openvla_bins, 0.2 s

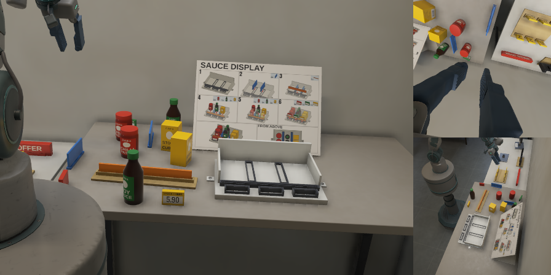R -383 -251 1165, -1 61 79, -100 -7 5, 30. Base. Camera 581, 5 -92 -38

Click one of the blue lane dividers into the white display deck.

128 136 132 128 128 128 86 128 128 128
